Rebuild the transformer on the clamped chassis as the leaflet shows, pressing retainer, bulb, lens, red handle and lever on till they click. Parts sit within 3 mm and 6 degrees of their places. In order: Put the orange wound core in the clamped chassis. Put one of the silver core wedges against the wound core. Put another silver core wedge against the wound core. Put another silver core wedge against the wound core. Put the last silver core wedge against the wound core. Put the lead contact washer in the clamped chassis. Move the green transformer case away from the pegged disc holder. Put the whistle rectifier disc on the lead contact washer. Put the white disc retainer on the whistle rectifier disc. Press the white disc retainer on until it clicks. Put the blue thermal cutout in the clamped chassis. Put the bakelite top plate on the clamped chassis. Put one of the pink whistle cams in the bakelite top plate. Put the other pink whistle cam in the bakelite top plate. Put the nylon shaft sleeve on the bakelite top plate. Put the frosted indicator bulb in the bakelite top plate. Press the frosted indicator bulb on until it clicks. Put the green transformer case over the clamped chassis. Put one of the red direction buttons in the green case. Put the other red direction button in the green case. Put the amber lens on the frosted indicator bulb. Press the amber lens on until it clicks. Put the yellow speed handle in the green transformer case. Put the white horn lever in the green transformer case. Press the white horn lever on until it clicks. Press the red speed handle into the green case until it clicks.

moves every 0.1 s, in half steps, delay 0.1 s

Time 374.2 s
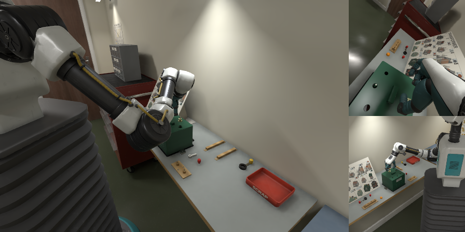C526 R492588438498600502451497587031t516515607i516579608m507543574r490540566l479539560e479556345

R500498503
hold
hold
hold
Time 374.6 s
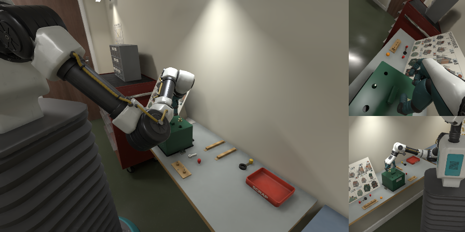C526 R492589439498600502451497587031t516515607i516579608m507543574r490540566l479539560e479556345

R489498515500502500500t500505499i501494499
R480502531500504500500t500507500i500498500
R464508557501508502500t500506499i501495499m500500498r500500499l500500498
R455514578500510500500i501495500m499500500r501500500l500499500
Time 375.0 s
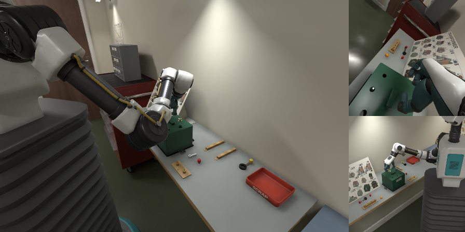C526 R490589442498600502453497588024t516520607i516575608m507543574r490540566l479539560e473561353

R448516593502512499500t501502500r500500501
R446518597502514499500i500495500m500500501r500500501l500500501
R447526594502514499500i500496500
R449536590500512500500t500503500
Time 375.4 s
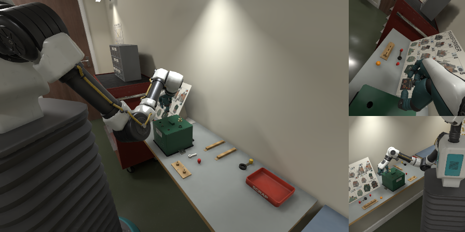C526 R481593459497600503460496591019t517523607i517570607m506543574r490540566l479539560e459566369

R451550584500510500500t500504500
R457562577500508497500t500504498i501495498m500500499r500500499l500500499
R457570577500508497500t500501499i500500501m500501500r500500499l501500500
R458572576500506497500t500503499i500496499m500500499r500500499l501500499
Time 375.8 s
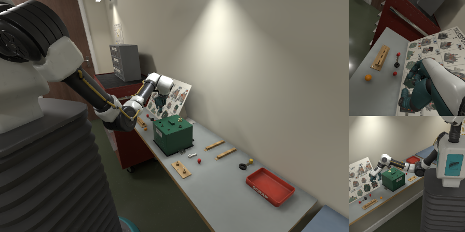C526 R471605478497600502467497594012t517527606i518565606m506543574r490540566l478539559e443564388

R460570572500506497500t500500501i499502501m500500501r500500501l501500500
R463566565500506497500t500499501
R471548550503506498500l500500501
R482532533503506498500i500501500
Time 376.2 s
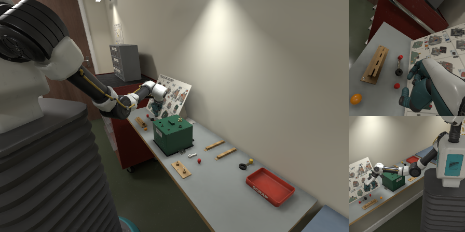C526 R463619493498600502470498595013t517527606i517566608m506543574r490540566l479539559e438556401

R492514513
hold
R499498498
hold
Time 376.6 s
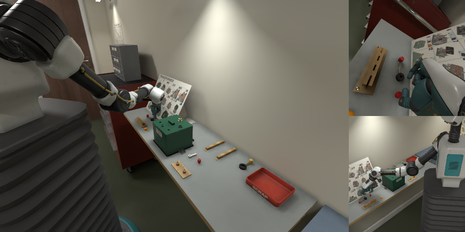C526 R461622496499600503472497596013t517527607i517567608m506543574r490540567l479539560e438555403

hold
R498504497
R499514496
R501524494
